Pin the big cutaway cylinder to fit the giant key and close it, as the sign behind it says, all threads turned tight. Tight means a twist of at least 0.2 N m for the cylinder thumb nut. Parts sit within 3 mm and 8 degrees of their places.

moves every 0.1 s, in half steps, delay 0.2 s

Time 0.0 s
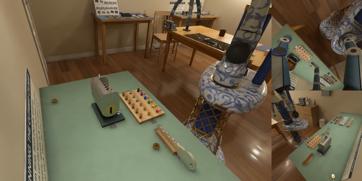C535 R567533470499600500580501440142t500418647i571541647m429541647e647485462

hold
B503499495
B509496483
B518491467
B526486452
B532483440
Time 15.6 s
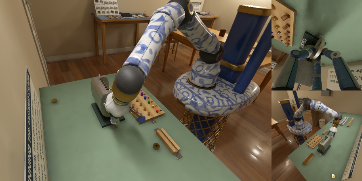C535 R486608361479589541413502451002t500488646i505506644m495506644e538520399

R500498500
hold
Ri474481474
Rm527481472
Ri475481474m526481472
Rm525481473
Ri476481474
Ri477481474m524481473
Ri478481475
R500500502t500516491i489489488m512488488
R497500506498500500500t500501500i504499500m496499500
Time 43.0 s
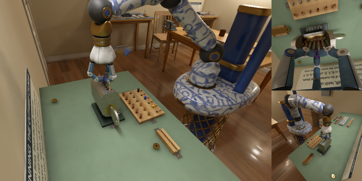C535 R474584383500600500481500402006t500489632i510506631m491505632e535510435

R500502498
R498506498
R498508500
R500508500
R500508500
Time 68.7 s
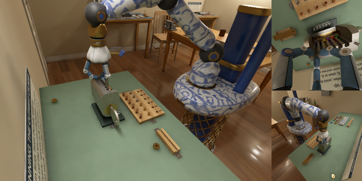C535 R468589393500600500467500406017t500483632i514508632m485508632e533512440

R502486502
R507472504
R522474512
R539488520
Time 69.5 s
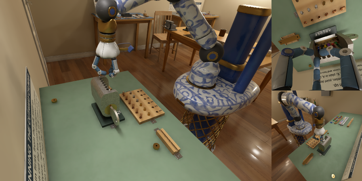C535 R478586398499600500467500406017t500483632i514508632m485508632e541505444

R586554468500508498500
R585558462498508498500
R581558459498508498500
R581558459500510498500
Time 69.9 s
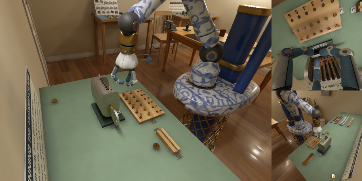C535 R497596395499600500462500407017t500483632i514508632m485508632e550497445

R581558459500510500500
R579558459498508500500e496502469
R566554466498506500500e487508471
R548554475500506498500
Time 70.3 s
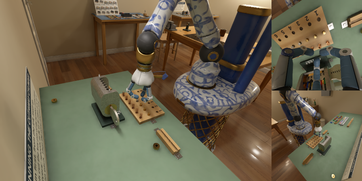C535 R514609386499600500456500410017t500483632i514508632m485508632e552496439

R527554487
R511554494
R504544499
R502530500
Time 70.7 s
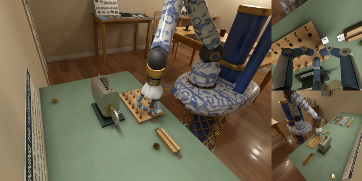C535 R523620381500600500453500412018t500483632i514508632m485508632e548498432

R500516500
hold
hold
hold
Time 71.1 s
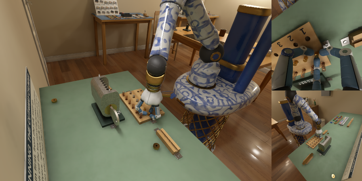C535 R523626381500600500453500412018t500483632i514508632m485508632e544501430

Rt500505500i496498500m504498500
hold
Rt500505500i496498500m504498500
Rt500504500i496498500m504497500
Rt500500499i500499500m501499500
Rt500502498i496497497m504497497
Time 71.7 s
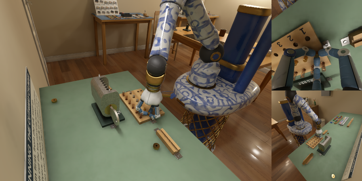C535 R523626381500600500453500412010t500488633i511507632m489507633e544501430

Rt500505495i492495493m508495493
Rt500508495i490495492m510494492
R500490500
R500474500t500506496i492495494m509496493
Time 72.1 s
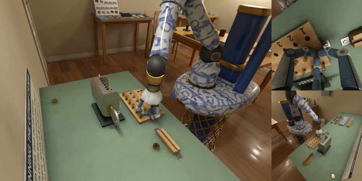C535 R523626381500600500453500412007t500488632i510505632m490506632e544501430

R496456501500498502500
R492442500500494502500
R481438502500486500500
R465442503500476498500
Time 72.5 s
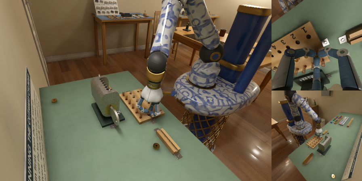C535 R523621381500600500454500411006t500489631i509506631m490505632e548499431

R451446503498470498500e493506533
R445444501498466500500e490510533
R444442503500464500500
R444442503500462500500
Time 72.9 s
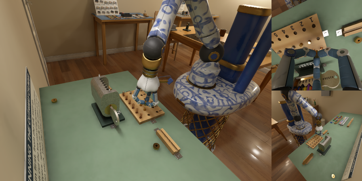C535 R516609382500600499468499405006t500489631i509506631m490505631e550497437

R444444503500462500500
R444444503500464500500
R445444501500464500500
R445446501500466500500
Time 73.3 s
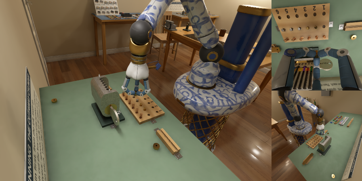C535 R503595383500600499498499400006t500489631i509506631m490505631e547499443

R440454494500470502500
R427466479500478502500
R425482469502488500500
R433498466
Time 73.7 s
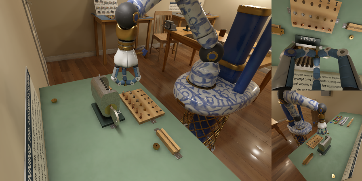C535 R493585382500600499519499402006t500489631i509506631m490505631e544502443

R452508472e463540470
R474518485500500502500
R491518494
hold
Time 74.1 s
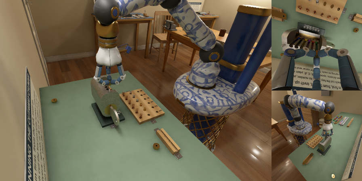C535 R479583376501600500524500403006t500489631i509506631m490505631e534512436

hold
R500500500
hold
hold
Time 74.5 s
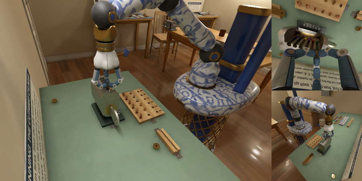C535 R478586376500600500524500403006t500489631i509506631m490505631e533513435

R500502500
R500504500
R500506500i492493494m510496494
R500508500
R500510500
R500508500t500503498i496497497m505498497
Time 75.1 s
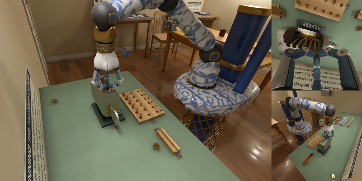C535 R478587376500600500524500403006t500489631i510506631m490505632e532513435

R500504500t500501500i499500500m500499500
R500502500t500499500i501501500m499500500
R500502500t500498500m499501500
R500502500t500498499i502501499m499501499
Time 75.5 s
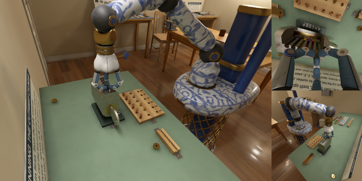C535 R478588376500600500524500403008t500488632i510506632m489506632e532514435

Rt500497499i502501499m498502499
Ri503501500
Rt500498501i502501501m498501501
Rt500498501i502501501m498501501
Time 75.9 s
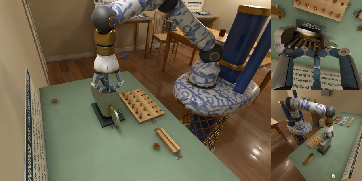C535 R478589376500600500524500403013t500485631i512507631m487507632e532514435

hold
Rt500499501
hold
hold
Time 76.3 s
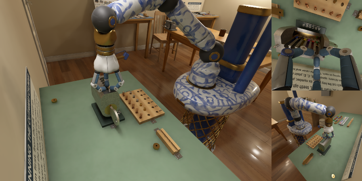C535 R478589376500600500524500403017t500483632i514508632m486508632e532514435

R502490500
R504476501
R517472509
R535482521
R556502537
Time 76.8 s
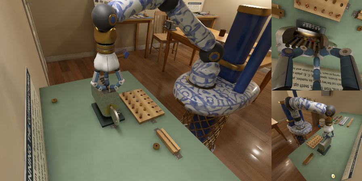C535 R478587376500600500524500403018t500483633i514508632m485508632e533513435

R573518555500498500500
R568536570500494500500e547462560
R549554583500490498500e535480562
R529566589500486498500e521496559
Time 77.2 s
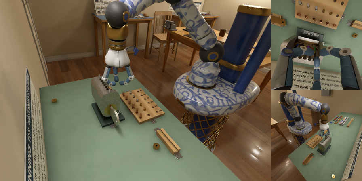C535 R489586383499600499525500403018t500483633i514508632m485508632e541504443

R521568590500484498500
R519568589500486498500
R519570589500486500500
R517568581500486500500
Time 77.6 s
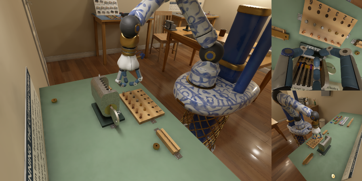C535 R497599401500600499534500406018t500483633i514508632m485508632e547502455

R516562566502488500500
R510560545
R504558521500498500500
R501552506500498500500
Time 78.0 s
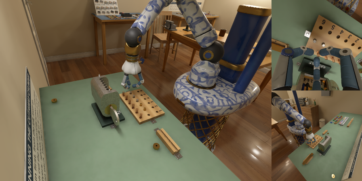C535 R500614418500600499543499410018t500483633i514508632m485508632e549504465

R500538502
R500522500e485514501
R500508500
R500502500
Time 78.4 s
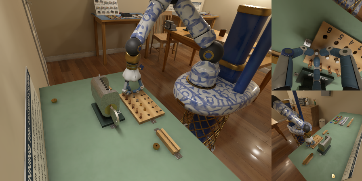C535 R501624420500600500544500410018t500483633i514508632m485508632e544509465

hold
Rt500501500
Rt500505500i496498501m504498500
Rt500505500
Rt500505500i496498500m504498500
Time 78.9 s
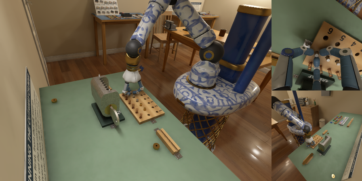C535 R501626421500600500544500410018t500483633i514508632m485508632e543510466

Rt500505500i495497500m504498500
Rt500500499i499499500m501500500
Rt500502497i495497496m504497496
Rt500505495i492495492m508495493
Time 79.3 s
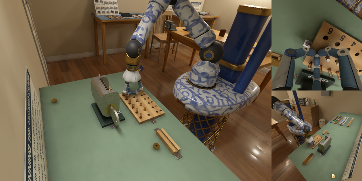C535 R501626421500600500544500410009t500488633i511506633m489507633e543510466

Rt500508495i489494491m510494492
R500490500t500507496i490495493
R500474500m509495494
R499456496500502500500i491495494
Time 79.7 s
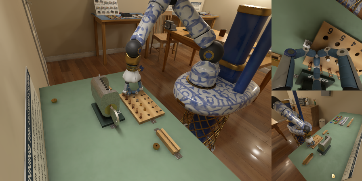C535 R501626420500600500544500410006t500489631i510505631m490506631e543510466

R496442489500506500500
R491434472500514500500
R483430450500524498500
R478428435500532498500
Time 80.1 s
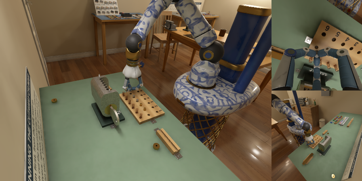C535 R501617419499600500542500409006t500489631i510505632m490506631e547505465

R475430428500534500500e496488456
R476428426500536500500e492492456
R476428426500536500500e491494453
R473428428500536500500
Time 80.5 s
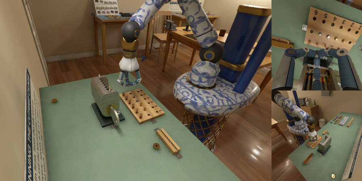C535 R496602407500600500523500403006t500489631i510505632m490506631e549501457

R472430427500534500500
R459446431500528500500
R441466437500518500500
R435484448500510502500
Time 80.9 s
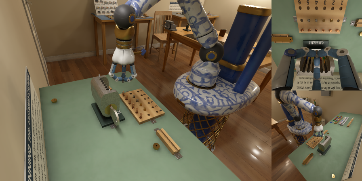C535 R491587392500600500497500400006t500489631i510505632m491506631e546501446

R442498462
R460510476
R478520488
R493518496
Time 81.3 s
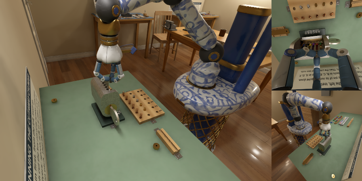C535 R479582381500600500487500401006t500489631i510505632m491506631e537508436

Rm508494494
R500500502
hold
hold
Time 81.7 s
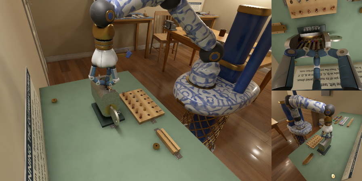C535 R476585379500600500488500401006t500489631i510505632m490506631e534511434

R500500500498500500500
R500502500498500498500
R500506502
R500508502
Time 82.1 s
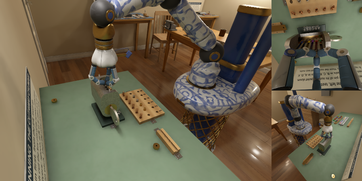C535 R476585379500600499488499401006t500489632i510505632m490505631e535511435

R500508502
R500510500
R500510498
R500510500i491496494m508494495
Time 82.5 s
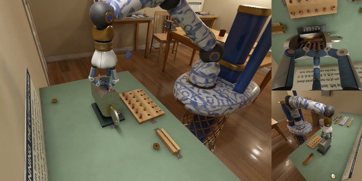C535 R476587379501600500488500401006t500489632i510505632m490505631e534511435

R500508500t500503498i495498497m504497497
Rt500499500i500499500m501500500
Ri501500500m499501500
Rt500499500i501501500
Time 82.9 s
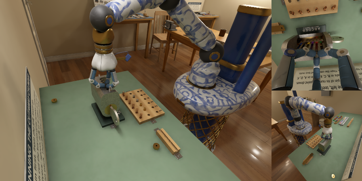C535 R476589379501600500488500401007t500489632i510506632m490505632e533512435

Rt500498499i502501499m498501499
hold
hold
Rt500499501i501501501m499500501
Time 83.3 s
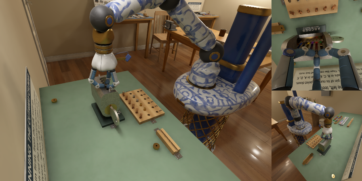C535 R476589379501600500488500401011t500486632i512506632m488507631e533512435

Rm499500501
Rt500499501i501501501m499501501
hold
hold
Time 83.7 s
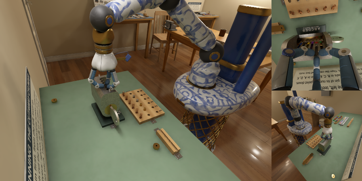C535 R476589379501600500488500401014t500485632i513507632m487507632e533512435

R502486500t500498500i502501500m498501500e501500506
R506472503
R518474512i501501500
R537486521
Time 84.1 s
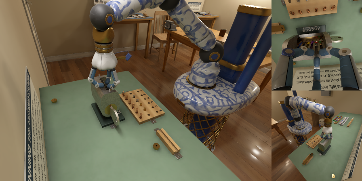C535 R476587379501600499488500401016t500484632i514508632m486508632e533512435

R558502536500498500500
R572516547500494500500
R569532554500484500500
R554546556500476498500
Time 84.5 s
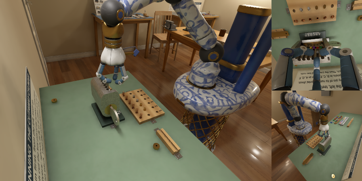C535 R485586385500600499489499401018t500483632i515508632m485509632e539506440

R540556555500470498500e516496544
R534560556500466498500e508504544
R532560555500464498500e504506544
R530560555500464498500
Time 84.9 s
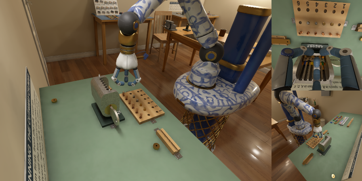C535 R496596396500600499507499400018t500483632i515508632m485509632e547500449

R528558552500464500500
R529556549500468500500
R523554539500474500500
R517554530500480500500
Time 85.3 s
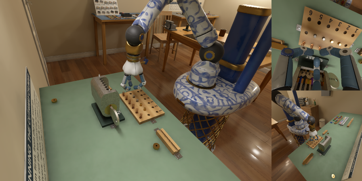C535 R502608407500600499533499405018t500483632i515508632m485509632e548502458

R509554518
R505552507502496500500
R500542500
R500530500
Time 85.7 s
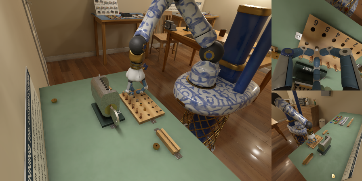C535 R505620413500600499543499410018t500483632i515508632m485509632e546505461

R500514500
hold
hold
hold
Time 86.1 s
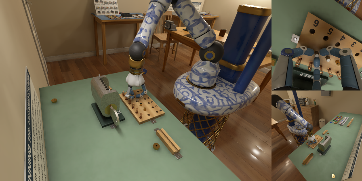C535 R505626413500600500544500410018t500483632i515508632m485509632e542508460

Rt500505500i496498500m504498500
hold
Rt500505500i496498500
Rt500504500i496497500m504498500
Rt500502500i498499500m504498500
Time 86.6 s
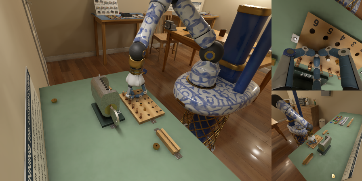C535 R505625413500600500544500410011t500487632i512507633m488507632e542508460

Rt500501499i497498498m502499499
Rt500504496i493496494m506497495
Rt500506495i491495492m508495493
R500490500
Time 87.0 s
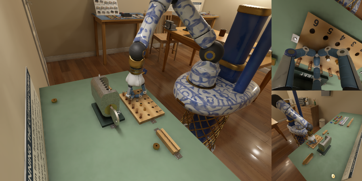C535 R505625413500600500544500410008t500488633i511506633m489506633e542508460

R500474500t500505497i492496495e514492511
R498454498500502500500
R493440493500508500500
R485434481500516500500
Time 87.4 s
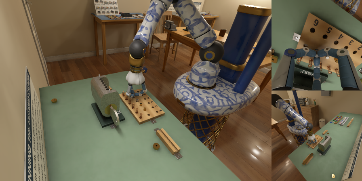C535 R505622413500600500544500410006t500489631i510505631m490506631e544507461

R476434469500524500500t500506496i491495493m508495493
R467434461500532500500
R464434454498536500500m508495494
R464434454498538500500i491496494
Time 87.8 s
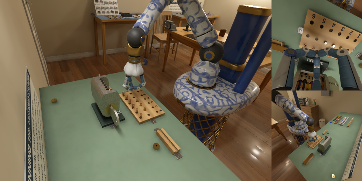C535 R501608408500600500531500405006t500489631i510505631m490506631e549502459

R464432454500540500500
R463432452500538500500
R462434454500536500500e486504469
R456444455500532500500
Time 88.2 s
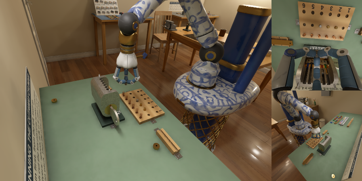C535 R494593398500600500503500400006t500489631i510505631m490506631e549500451

R441456450500526500500
R430476450500516500500
R433494458
R449508472
